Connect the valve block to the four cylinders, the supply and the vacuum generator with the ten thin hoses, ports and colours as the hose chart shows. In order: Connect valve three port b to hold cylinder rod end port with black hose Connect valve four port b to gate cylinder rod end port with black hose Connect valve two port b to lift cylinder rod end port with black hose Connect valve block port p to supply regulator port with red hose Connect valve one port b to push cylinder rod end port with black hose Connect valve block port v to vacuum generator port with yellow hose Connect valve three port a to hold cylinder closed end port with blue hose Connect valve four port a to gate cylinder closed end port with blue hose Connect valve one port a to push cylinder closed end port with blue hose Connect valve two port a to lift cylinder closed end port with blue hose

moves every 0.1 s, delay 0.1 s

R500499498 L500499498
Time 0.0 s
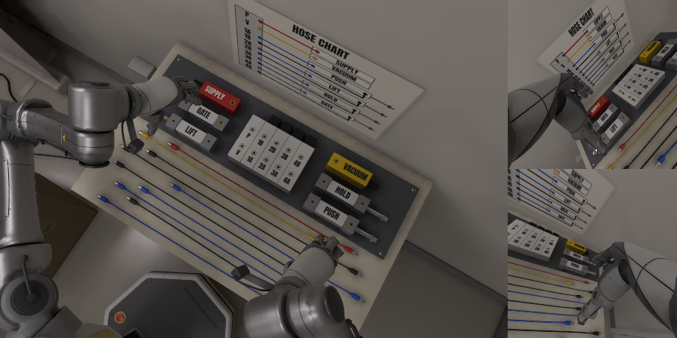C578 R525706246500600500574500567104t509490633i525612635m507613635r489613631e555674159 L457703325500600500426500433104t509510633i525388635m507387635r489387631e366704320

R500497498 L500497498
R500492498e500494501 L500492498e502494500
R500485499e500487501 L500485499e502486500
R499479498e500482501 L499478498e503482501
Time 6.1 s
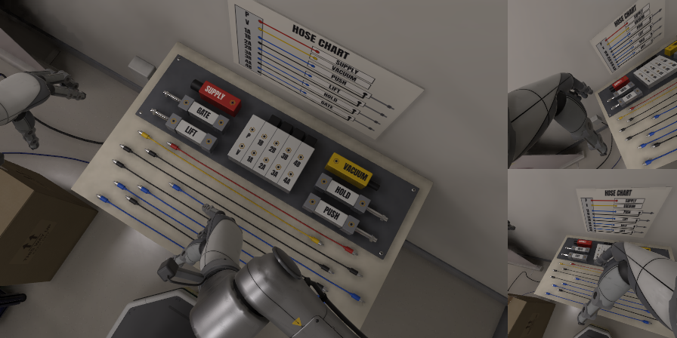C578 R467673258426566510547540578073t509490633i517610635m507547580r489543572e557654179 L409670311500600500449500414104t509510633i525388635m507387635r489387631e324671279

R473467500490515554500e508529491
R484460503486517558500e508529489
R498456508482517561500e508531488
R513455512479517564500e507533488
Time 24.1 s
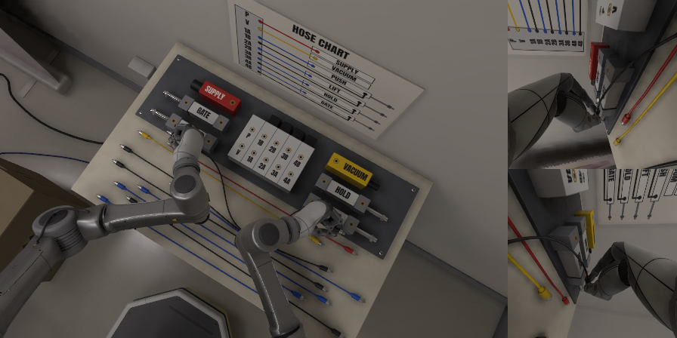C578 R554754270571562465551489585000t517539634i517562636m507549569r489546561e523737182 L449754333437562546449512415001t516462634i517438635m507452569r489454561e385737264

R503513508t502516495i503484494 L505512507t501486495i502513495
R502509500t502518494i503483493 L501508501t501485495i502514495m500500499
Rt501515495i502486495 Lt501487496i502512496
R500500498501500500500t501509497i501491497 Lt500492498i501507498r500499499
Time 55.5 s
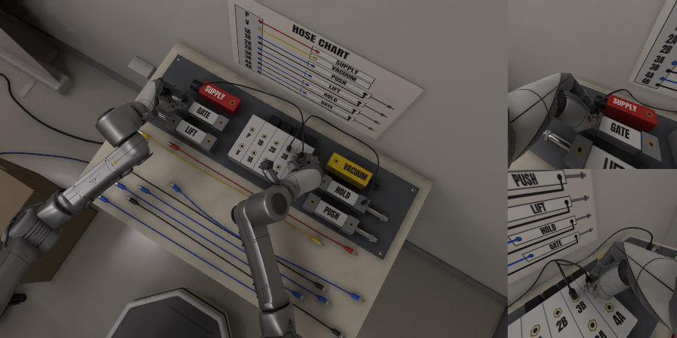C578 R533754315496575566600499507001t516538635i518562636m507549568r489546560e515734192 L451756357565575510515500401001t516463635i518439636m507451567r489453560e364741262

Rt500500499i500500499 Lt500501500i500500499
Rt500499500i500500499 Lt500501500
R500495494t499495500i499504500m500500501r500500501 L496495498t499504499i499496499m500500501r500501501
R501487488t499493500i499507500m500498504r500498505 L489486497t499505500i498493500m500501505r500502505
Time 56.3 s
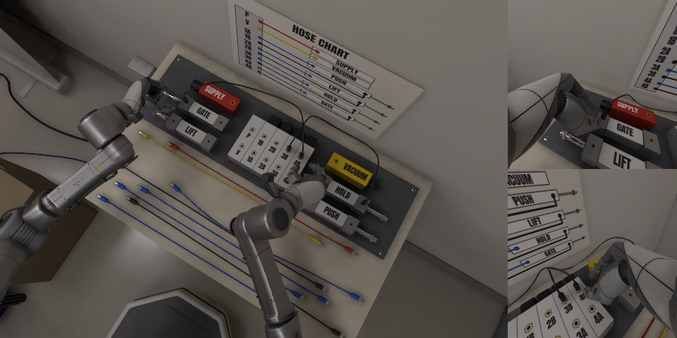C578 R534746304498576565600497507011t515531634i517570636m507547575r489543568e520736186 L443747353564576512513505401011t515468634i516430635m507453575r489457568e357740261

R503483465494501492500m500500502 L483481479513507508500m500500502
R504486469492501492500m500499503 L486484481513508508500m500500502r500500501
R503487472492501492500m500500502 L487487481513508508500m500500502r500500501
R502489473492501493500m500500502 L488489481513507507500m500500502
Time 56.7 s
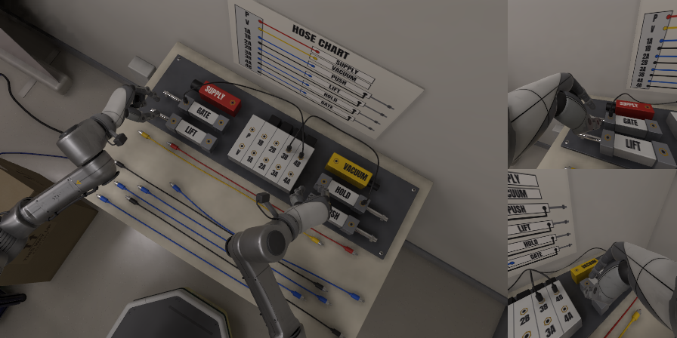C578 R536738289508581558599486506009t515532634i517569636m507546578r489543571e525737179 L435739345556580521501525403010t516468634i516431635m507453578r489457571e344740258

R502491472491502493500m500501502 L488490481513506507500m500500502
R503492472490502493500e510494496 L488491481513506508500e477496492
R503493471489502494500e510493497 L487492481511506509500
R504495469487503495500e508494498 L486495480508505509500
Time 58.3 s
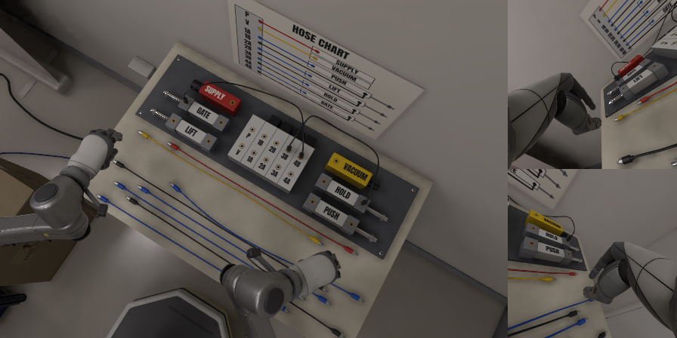C578 R541740242529596493588476542010t515532634i517569636m507547580r489543571e513752168 L412740319502590544460541418010t516468634i516431635m507453580r489457571e318729253

R502510487489489496500e493508488 L497509492500499513500
R501511488490489496500e492509488 L497510493500498513500
R500512490490489496500e491509488 L497511493499498513500
R500513491490489495500e491508487 L498512494499499513500
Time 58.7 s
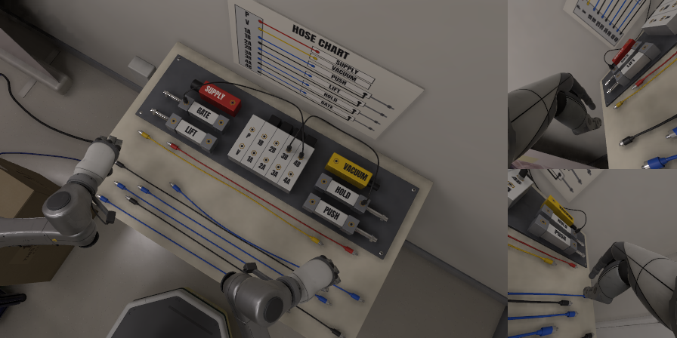C578 R542745236538591482576480561010t515532634i517569636m507547580r489543571e509756161 L409745315481588544454532417010t516468634i516431635m507453580r489457571e322729256

R499514491490489495500e496506485 L499512495499499513500
R499515492490489495500e503504483 L499514495499499513500
R500515493490489494500 L500514495498499513500
R500516493491488494500 L500515496498499514500
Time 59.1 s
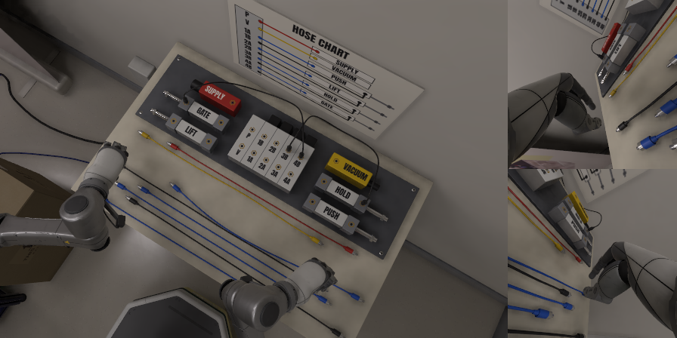C578 R542751234548585476565485575010t515532634i517569636m507547580r489543571e509758156 L408751314466584543450522416010t516468634i516431635m507453580r489457571e326729258

R499514494492489495500 L500514497498499513500
R499512496494492496500 L500512497498499510500
R500508497497495497500 L501506498499500506500
L500502498
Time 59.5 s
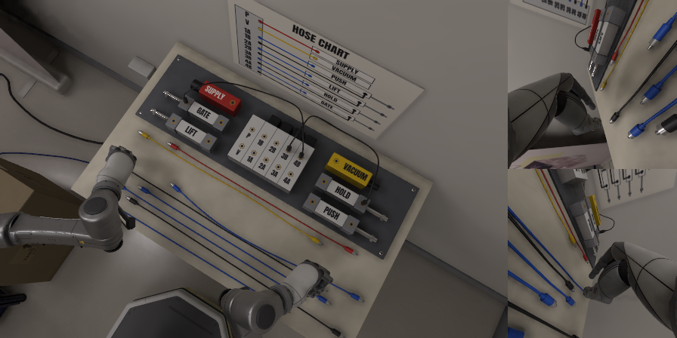C578 R542757232558578474552489584010t515532634i517569636m507547580r489543571e512758148 L407757313451578540448511415010t516468634i516431635m507453580r489457571e332731261

R500499499500499500500
hold
hold
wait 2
R499499499
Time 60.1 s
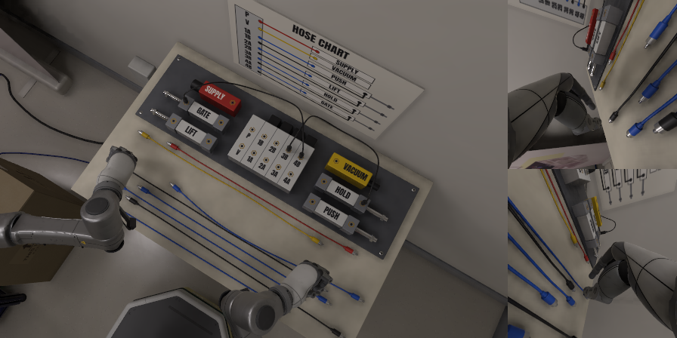C578 R542757232558577475551489585010t515532634i517569636m507547580r489543571e512758147 L407757313451577540448511415010t516468634i516431635m507453580r489457571e333731261

hold
hold
R500501499t500501500 L500500500500500501500t500499500
R502504498497501498500t500502500i500498500 L498504501500500504500i500501500
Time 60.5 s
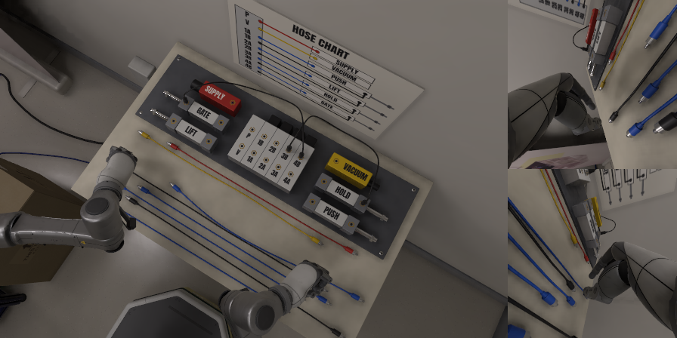C578 R542757232558577475551489585009t516532634i517569636m507547580r489543571e512759147 L407757313450577540448510415009t516467634i516431635m507453580r489457571e333731261

R504509497493501496500t500506499i500494499m500500499r500500499 L496509502500499508500t501494499i501505499m500500499r500500499
R504515498491500494500t500502500i500498500m499500500r500500501 L497515503502499510500t500499500i500501500m500500501r499500500
R503520498491500492500t500503499i500497499m499500500r501500500 L498520502504499511500t500498500i500501500r500500501
R501520498493501492500t500499500i500501500m500500501r500500501 L499520500504500510500t500495499i500505499m500500499r500500499
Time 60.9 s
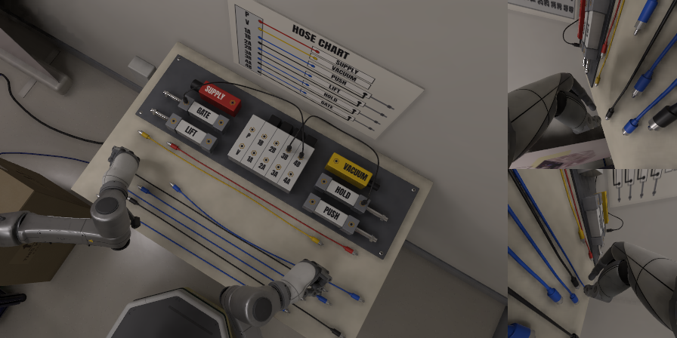C578 R544763231565568465551495586004t516536634i517565635m506547580r489543572e513758147 L405763314439568541448505415005t516465634i517433635m507453580r489457571e336732261

R499518499496501494500 L500517499503500507500t500499500i500501500m499500500r501500500e508503501
R499514499 L500514498t500502500m499500500
R500510499 L500510498m500500501r500500501
R500506499 L500505499
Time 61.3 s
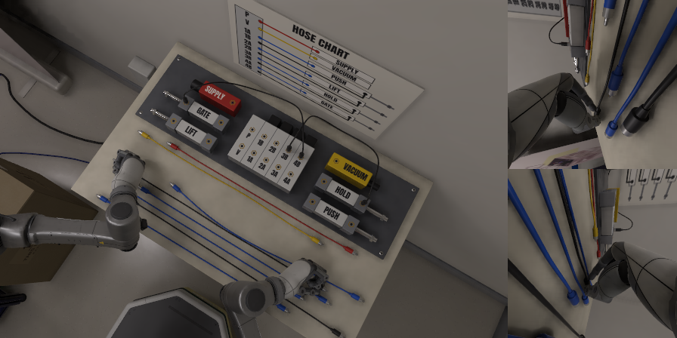C578 R544769231568563462552496585005t516535634i517566635m507547580r489543572e512759146 L405769314435563543448504415004t516464634i517435635m506453580r490457571e338733261

hold
hold
R500502499t500500501 L500502499t500501501i500501500
Rt500504500i500497500 L500501499t500497501i500504501
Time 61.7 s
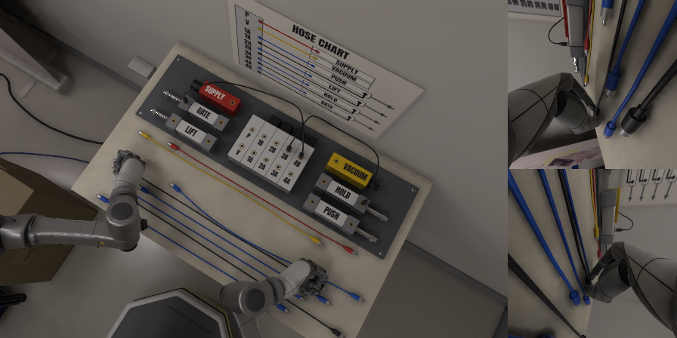C578 R544769231568563462552495585005t516535634i517566635m507547580r489543572e512759146 L405769315435563543448504415004t516464634i517434635m507453580r489457572e338734261

R500501499 Li500504500
Rt501505500i500496500 Lt501495500i501505500
Rt501505500i501496500 Lt500497499
Rt500502500i500499500 L499501499t501491497i501509497m500500498r500500498
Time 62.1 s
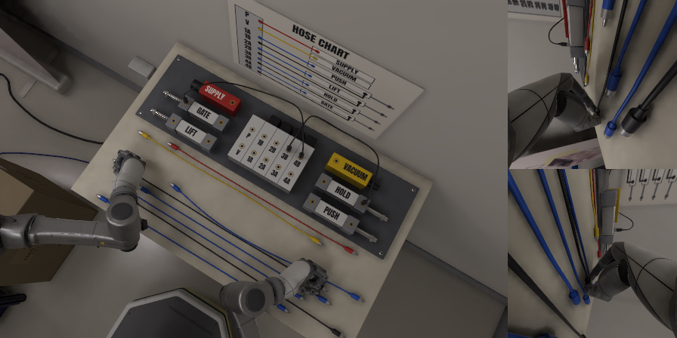C578 R543769231568563462552496585002t516537635i517563636m507547580r489543572e512759146 L405769314435563543448504415002t516463635i517437636m507453580r489457572e338734261

R500500499t501509497i501493498m500500499r500500498 L499499499t501485495i502515494m500500496r500500497
R500497499t502515495i502487495m500500496r500500497 L500497499t502481493i503518492r500500497
R500493499t502519493i503483493r500500497e505497502 L501492499t502481493i503517493m500500497r500500497
R499487499t501515495i502486495m500500497r500500497 L501486498t501487496i502511496m500500497r500500497
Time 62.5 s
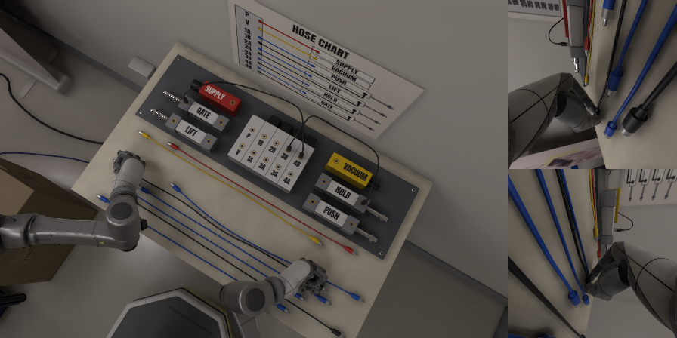C578 R543768231568563462552496585000t517539634i517562635m507547577r489543569e513758147 L405768314435563543448504415000t517462634i517439635m507453576r489456568e338733261

R496482500t501510497i502491497m500500497r500500497 L503481497t500492498i501507498m500500497r500500497
R495480502t500508498i501493498m500500497r500500497 L504480496m500500497r500500497
R497487501t500508498m500500497r500500497 L503487497m500500497r500499497
Rt501508498m500500497r500501497 Lt501491497m500500497r500499497
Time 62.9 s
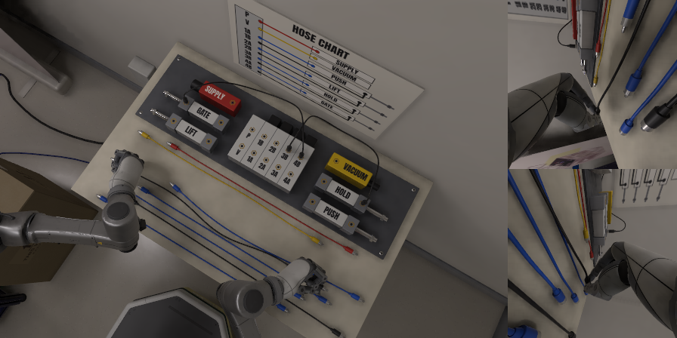C578 R542762232568563462552495586000t517539635i517562635m507548574r489543566e513758149 L407761314436563543448504415001t516462634i517438636m507452573r489456565e339732263

Rt501508497m500500497r500501497
Lt501492497m500500497r500499498
Rm500500497r500501498
R500498500 L502498499
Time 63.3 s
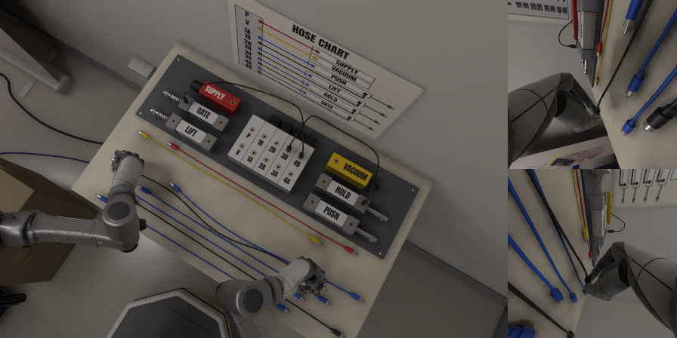C578 R542761232568563462552496585000t517539634i517562635m507548571r489545562e513757150 L407761314435563543448504415001t517462634i517438636m507452569r489455561e339732263

R501492508501500499500 L512492502501500500500
R503486518 L524485505502500499500
R507483528502500499500 L536482510502500499500e537497515
R509482535502499499500 L544482513502500499500e544495516
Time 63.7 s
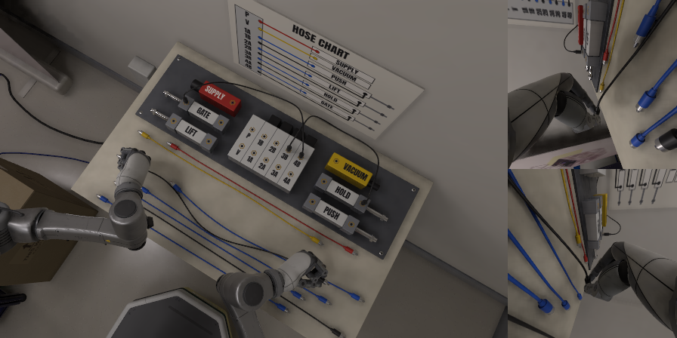C578 R543757237568563463552494585000t517539634i517562635m507548569r489545561e514756154 L414757315436563544448506415001t517462634i517438636m507452569r489455561e345732265

R510488539502499499500t501509498i502491497m500501499r500501499 L548487515502500499500e547496513
R510494540503500498500t501511497i502489496 L548494517503500498500t501490498i502511497m500499499r500499500e547496510
R511497541503499498500t501513497i502488496 L547497519t501488497i502512496r500499499e546494507
R512499541503499499500t501514495i502487495m500500499 L545498521502501498500t501487496i502514495e545492505
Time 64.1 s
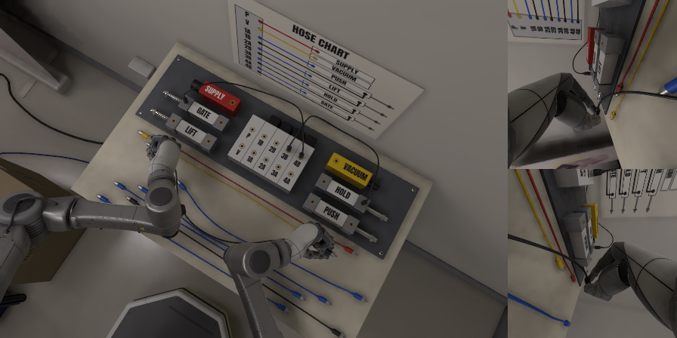C578 R549753258570562465552490585000t517539634i518562635m507549569r489546561e515748173 L438753325436563545449510414001t516462634i517439636m507451568r489454561e370730271

R514501539t501516494i502485494 L538501523502501498500t501485495i502515494e538491504
R515504533502499499500t502517494i503483494 L528504524t501483494i503517493
R510510520t502517494 L516509517t501482494
R504513508t502517494 L506513508t502482494
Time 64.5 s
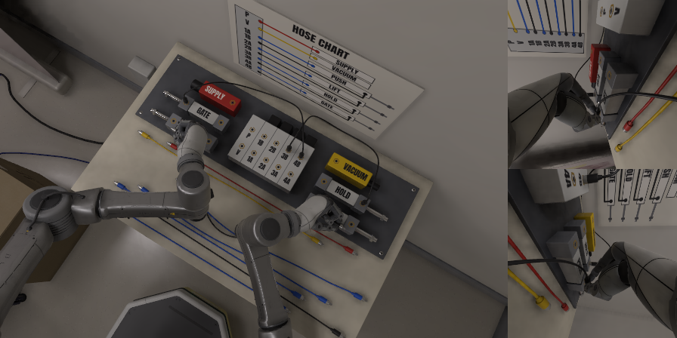C578 R554754272571562465552488585000t517539634i518562635m507549568r489546561e514743182 L451754334437562546449511415000t517462634i517439636m507451568r489454560e382727272

R501508501t502517494i502483493 L500509502t502482494
Rt501514495i501486494 Lt501485495i502514495
R500501498t501509498i500491497 Lt501490497i502509497m500500499
Rt501508498i501493498 Lt500492498i501508498
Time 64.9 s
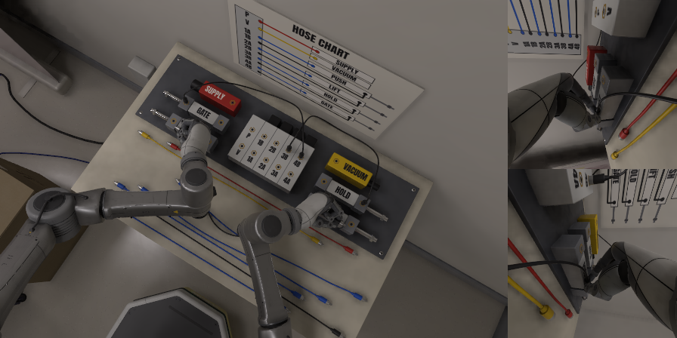C578 R555757273571562466551487585000t517539634i518562635m507549568r489546561e514743183 L451757335438563546449512415000t517462634i517439636m507451568r489454560e384727272

Rt501508498 Lt500492497m500500501
Rt501510497i501491497 Lt500492498m500500501
Rt501511496i501489496 Lt500493498i501507497r500500501
R500501499t501510497i501491497 L499501499t500494499i501506498m500501502r500501502
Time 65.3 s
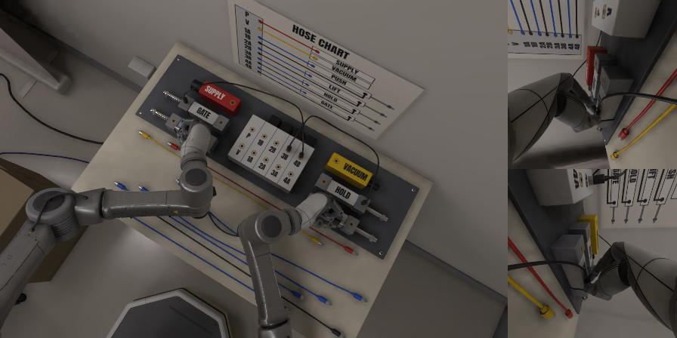C578 R555758273571562467551487585000t517539634i517562636m507549568r489546561e514743183 L451758335438563547449512415001t516462634i517439636m507451568r489454560e384727272

R500502499t501509497i501492497 Lt500494498
R500503499t501508498i501493498 L499503499t500494498i501505498m500501503r500501502
R500505499t501506498i501494498m500500501r500500501 L500504499t500495498i501506498r500500502
R500506499t501505499i501495499m500499502r500499502 L500505500t500495499m500500502r500500502
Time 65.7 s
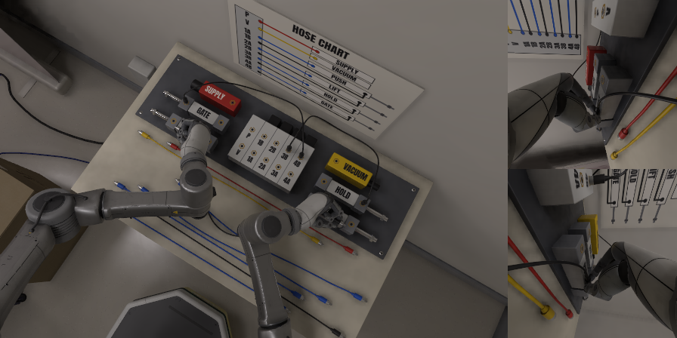C578 R555758273571562467551487585001t517539634i517563636m507549568r489546561e514743183 L451758335438563547449512415001t516462634i517437636m507452572r489455563e384728272

R501506499m500499503 L500505500t500496499
Rt501504499i501495498m500499503r500499503 Lt500496499m500500501r500501501
Rm500500503 Lt500496499i501506498m500500501r500501501
Rt501504499m500500503r500499502 Lt500496499m500500501
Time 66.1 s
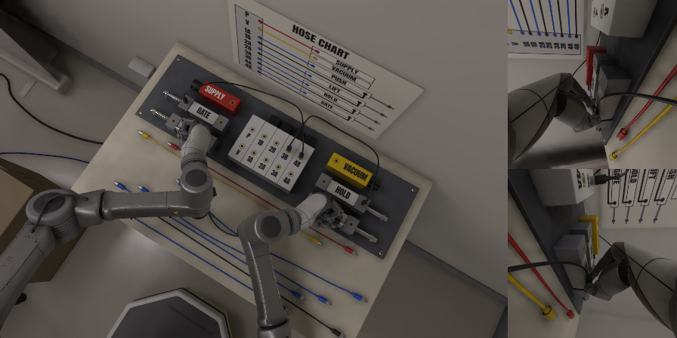C578 R555758273571562467551487585001t516538634i517563635m507547572r489545564e513743183 L451758335438563547449513415001t516462634i517437636m507452573r489455565e384728271

Ri501495499r500499502 Lt500496499m500500502r500500501
Rt501505499i501493499m500500502 Lt500495499i501507498r500500502
R501503499t501511497i502488497r500500501 L499502499t501489497i502513496r500500501
R501501499t502517494i503482493m500500499r500501498 L499501499t501483494i503519493m500500498r500499498
Rt502519493i503481492m500500497r500501497 Lt502482494i504521492m500500497
R500500499500500501500t502520493i503481492 L500499499t502482494m500500497r500499497
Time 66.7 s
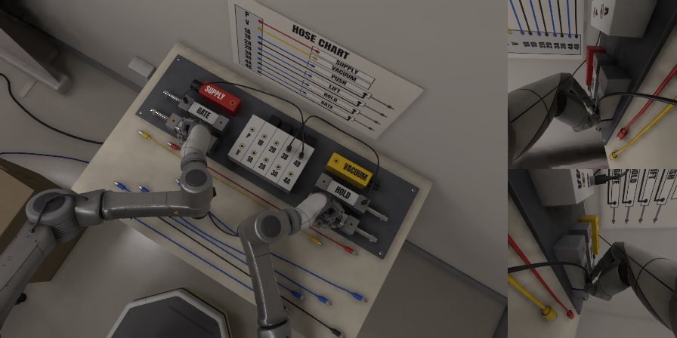C578 R555758273571562467551487585000t517538634i517562636m507547574r489544565e514743183 L451758335438563547449512415000t517461634i517437636m507452574r489455566e384728271

R498492501501500503500t502519493m500500497r500501497 L503492499499501498500t501482494m500500497r500499497
R498482504502499505500t502519493m500500497 L505482500498501496500t501482494m500500497
R500468504503499506500t501514496i502487495r500501498 L497468506496501494500t501484495i501517494m500500497r500499498
R502459503504500508500t501512497i502488496m500501498e509486512 L487460512494500492500t501490497i500511496m500499498e486483514
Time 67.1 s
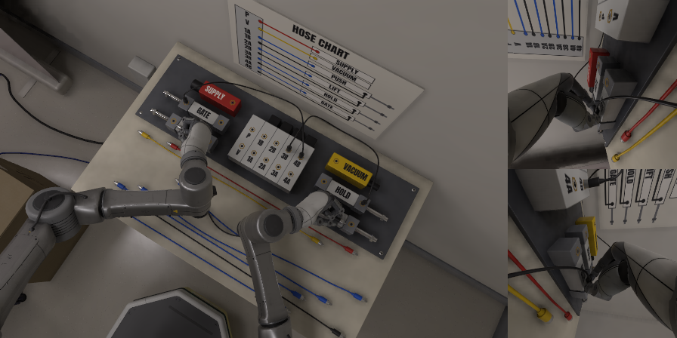C578 R554755274569565468551488585000t517539634i517562635m507548570r489546561e514742184 L453755336440565546448513415000t517462634i519438636m507452570r489454562e384727272

R502459501504500508500t501510497i502490497 L476459518494500492500t501491497i500510496r500500499e479481515
R503463501503500508500t501513496i502488496 L469463522495500494500t501488496i502512495e475482513
R504467501503501508500t501514495i502486495 L465467523495499494500t501486495i502514495e474483511
R504470501503502508500t502516495i503484494 L464470524494498494500t502484495i503515495e475483509
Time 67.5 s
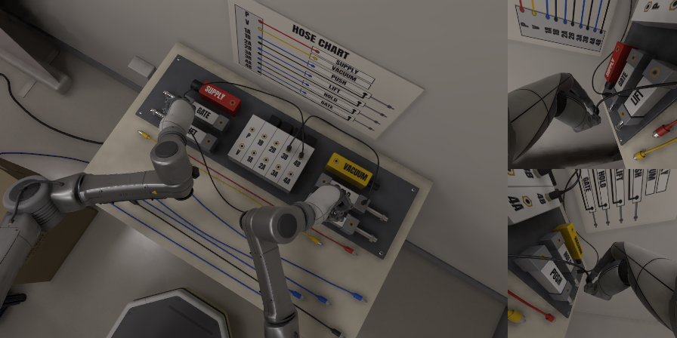C578 R555739276560575473552489585001t517538635i517562636m507549568r489546561e517737188 L444739343448575541449511415001t516462634i517438635m507451568r489453560e374720278

R505473501504502510500t502518494i503482493 L469473524493498492500t502482494i503517494
R506476503505503512500t502519493i503480492 L476475522492497490500t502481493i503519492
R506482508506505514500t502517494i503482493 L488481518491497488500t502481493
R505488514507507514500t502515495i503484494 L500487515490497487500t502481493
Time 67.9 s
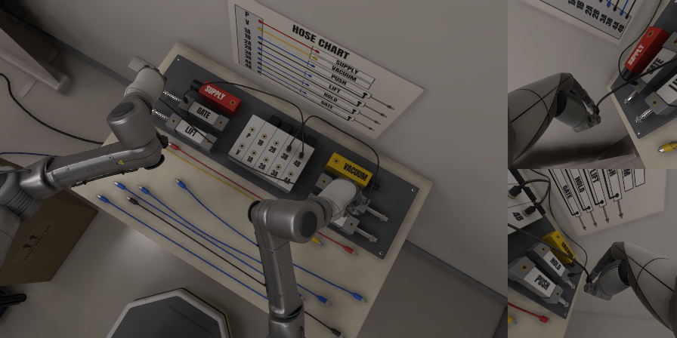C578 R557727278544586476557493582000t517539634i517562636m507549568r489546561e518728196 L430727355458586528454507412001t517462634i517439636m507451568r489454560e364712282

R502492518507508514500t501514496i502486495m500500499 L506492515491496488500t502481494
R500493520508509513500t502515495i502484494 L508493516492495488500t502481494
R499493521508510512500t502518494i503482493 L507493517492495487500t502481494
R497494522508511512500t502520493i503481492 L506493516493495487500t502481493
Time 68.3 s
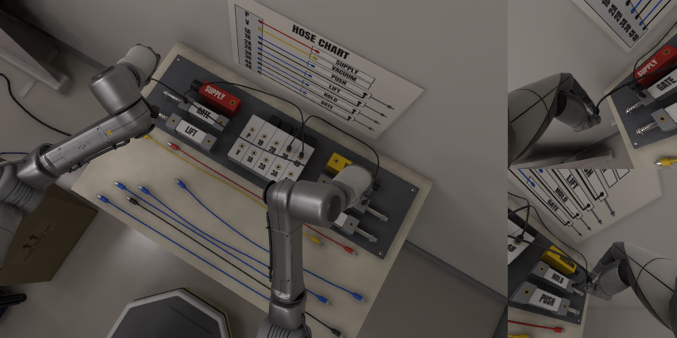C578 R557724286525595481567498575001t517539635i517562636m507549568r489546561e515722203 L433724361473595514459502409001t516462634i517439635m507451568r489454560e369709283

R496495522509512511500t502520493 L507495515494495488500t502481493
R495496522510512510500t502519493 L507495515494495488500t502481493
R495496522510513509500t502520493 L507496515494495488500t502481493
R493497522510513508500t502520493 L507496515495494488500t502481493
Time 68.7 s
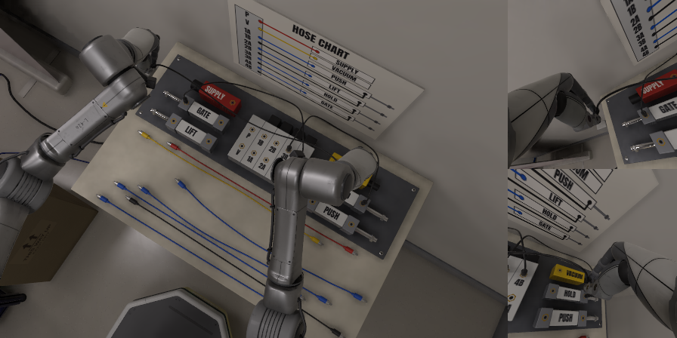C578 R555723297504599491579502561000t517539635i517562635m507549567r489546561e511714211 L436723368490600501467498406001t517462634i517439635m507451568r489454560e375705285

R492497521511513507500t502520493 L506497514496494489500t502481493
R491498520511514507500t502520493 L505497512496494489500t502481493
R490498518511514506500t502520493 L504498510497493488500t502481493
R488499517512514504500t502520493 L504498508498493488500t502481493
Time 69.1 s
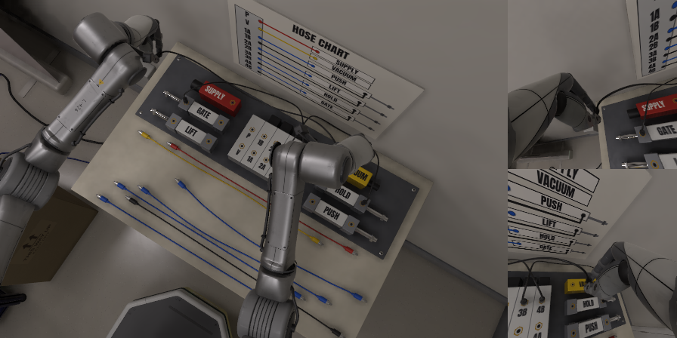C578 R550722309490599509591505542000t517539635i517562635m507549567r489546561e505707218 L440722375511599492476495403000t517462634i517439635m507451568r489454560e381701286

R486500516512515503500t502520493 L504500506499492489500t502484494i503516494
R484501516511515503500t502520493 L506501504499492489500t501489497i502511497m500500499
R482503515510516502500t502520493e487496506 L508503501499492490500t501491497i502509497
R480504515510516501500t502520493e491496505 L511503499500492491500t501491497
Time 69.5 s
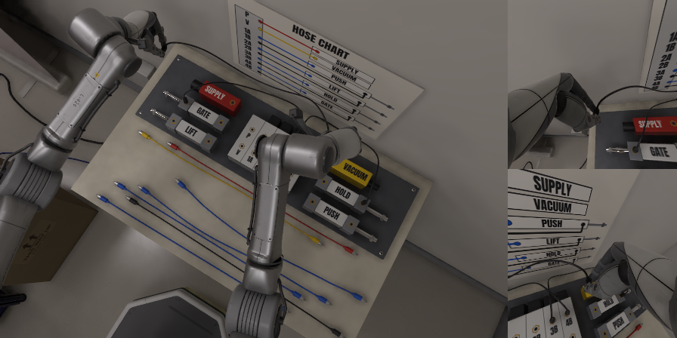C578 R545722317489596525597505524000t517539635i517562635m507549567r489546561e500707220 L443722378527596491485495401001t516462634i518438636m507451568r489454560e381702286

R480506515509516500500t502520493e493493505 L513505496500491491500
R479508515509516500500t502520493e493490506 L513507495501491491500t501491497i501509497
R479509515510516500500t502520493e490489507 L514509494501492491500
R478510514510516499500t502520493e487487509 L514511493501492490500
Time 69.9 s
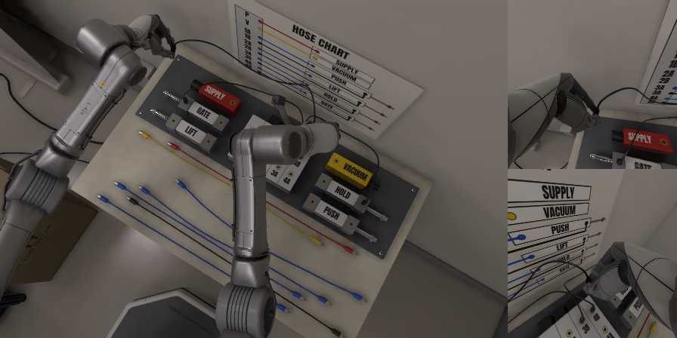C578 R536725325497592540600504499000t517539635i517562635m507549567r489546561e496705221 L449725378541591495498496400001t516462634i518438636m507451567r489454560e383708283

R478513511510516498500t502520493e485489507 L513514489501492490500
R479516507511514497500t502520493e485496505 L509517482502493490500t501490497i501510497m500500501
R480516499510511497500t501514495i502487495e489507500 L500519469503494490500e483541477
R481517491509508497500t501509497i502491497e495516496 L489519457503495491500t502488497i502512496
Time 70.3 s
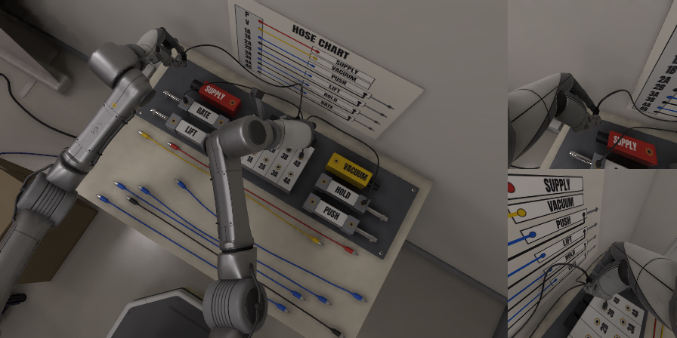C578 R527731332511584553597502476000t517539635i517562635m507549567r489546561e490703223 L454731374554584502509497400001t516462634i517438636m507451567r489454560e383720277

R482516488507506497500t501509497e498516493 L483519452502497493500t502486496i502514495
R485517487505505497500t501510497i502490497e499514494 L482520452502499494500t502484495i503516494
R488520488503503498500t501513496i501488496e500512494 L482522457502499496500t502483494i503518493
R490523489502502499500t501511497i501490497e501511494 L484525463501499497500t502481493i503519492
